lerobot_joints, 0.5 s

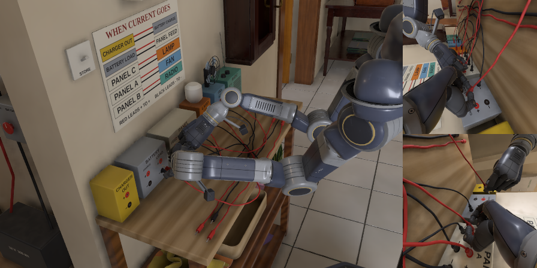R joints -22 38 3 69 25 -61 -88, 629 60 63, 65 0 -76, 0 100 -1, 2, tips 19 34 107, 18 57 108, 6 45 63, -10 43 56, -22 42 51. L joints -21 38 56 86 27 -94 -137, 602 198 89, 78 -2 -63, 3 100 0, 1, tips 18 -35 107, 18 -58 108, 6 -45 62, -10 -43 56, -22 -42 50. Torso joints 553. Base. Camera 61 919 757, 43 -74 -52, -88 -46 -7
{"right_j1.pos": -22.4, "right_j2.pos": 38.2, "right_j3.pos": 3.5, "right_j4.pos": 68.8, "right_j5.pos": 24.7, "right_j6.pos": -61.4, "right_j7.pos": -88.3, "right_grip.pos": 2, "right_thumb_x.pos": 18.6, "right_thumb_y.pos": 34.3, "right_thumb_z.pos": 107.3, "right_index_x.pos": 18.5, "right_index_y.pos": 56.7, "right_index_z.pos": 107.9, "right_middle_x.pos": 6.4, "right_middle_y.pos": 45.1, "right_middle_z.pos": 62.6, "right_ring_x.pos": -9.9, "right_ring_y.pos": 43.4, "right_ring_z.pos": 55.6, "right_little_x.pos": -21.7, "right_little_y.pos": 42.0, "right_little_z.pos": 50.9, "left_j1.pos": -21.4, "left_j2.pos": 37.7, "left_j3.pos": 56.2, "left_j4.pos": 86.4, "left_j5.pos": 27.5, "left_j6.pos": -93.5, "left_j7.pos": -137.0, "left_grip.pos": 1, "left_thumb_x.pos": 17.7, "left_thumb_y.pos": -35.0, "left_thumb_z.pos": 106.7, "left_index_x.pos": 18.3, "left_index_y.pos": -57.6, "left_index_z.pos": 108.2, "left_middle_x.pos": 6.2, "left_middle_y.pos": -45.1, "left_middle_z.pos": 62.2, "left_ring_x.pos": -10.2, "left_ring_y.pos": -43.5, "left_ring_z.pos": 55.5, "left_little_x.pos": -21.9, "left_little_y.pos": -42.0, "left_little_z.pos": 50.3, "t1.pos": 553.2, "forward.pos": 0.0, "left.pos": 0.0, "turn_left.pos": 0.0}

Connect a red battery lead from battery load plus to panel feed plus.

{"right_j1.pos": -22.0, "right_j2.pos": 38.9, "right_j3.pos": 3.7, "right_j4.pos": 67.7, "right_j5.pos": 25.3, "right_j6.pos": -61.7, "right_j7.pos": -88.8, "right_grip.pos": 0, "right_thumb_x.pos": 18.6, "right_thumb_y.pos": 45.3, "right_thumb_z.pos": 100.2, "right_index_x.pos": 20.5, "right_index_y.pos": 48.7, "right_index_z.pos": 102.9, "right_middle_x.pos": 6.4, "right_middle_y.pos": 45.1, "right_middle_z.pos": 62.0, "right_ring_x.pos": -10.0, "right_ring_y.pos": 43.4, "right_ring_z.pos": 55.3, "right_little_x.pos": -21.7, "right_little_y.pos": 42.1, "right_little_z.pos": 49.9, "left_j1.pos": -20.3, "left_j2.pos": 38.5, "left_j3.pos": 55.5, "left_j4.pos": 84.9, "left_j5.pos": 27.2, "left_j6.pos": -94.5, "left_j7.pos": -137.7, "left_grip.pos": 0, "left_thumb_x.pos": 18.7, "left_thumb_y.pos": -44.6, "left_thumb_z.pos": 101.6, "left_index_x.pos": 20.4, "left_index_y.pos": -47.3, "left_index_z.pos": 102.2, "left_middle_x.pos": 6.2, "left_middle_y.pos": -45.1, "left_middle_z.pos": 62.1, "left_ring_x.pos": -10.8, "left_ring_y.pos": -44.0, "left_ring_z.pos": 54.9, "left_little_x.pos": -21.5, "left_little_y.pos": -42.0, "left_little_z.pos": 50.3, "t1.pos": 553.2, "forward.pos": 0.1, "left.pos": 0.0, "turn_left.pos": 0.0}
